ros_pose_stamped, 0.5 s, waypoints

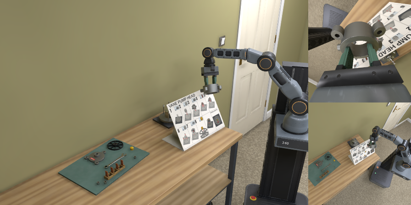R 63 -521 354, 27 16 -95, 51 -86 1, 39. Base. Camera 1872 -257 1097, -85 -30 -43, -32 95 -2
pose: {position: {x: 0.0628, y: -0.5212, z: 0.3542}, orientation: {x: -0.952, y: -0.261, z: -0.155, w: 0.039}}
gripper: {position: 0.0392}
base: {forward: 0.0000, left: 0.0000, turn_left: 0.000}

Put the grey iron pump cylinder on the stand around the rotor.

pose: {position: {x: 0.0624, y: -0.5203, z: 0.3585}, orientation: {x: -0.951, y: -0.261, z: -0.159, w: 0.040}}
gripper: {position: 0.0604}
base: {forward: -0.0153, left: -0.0004, turn_left: 0.053}
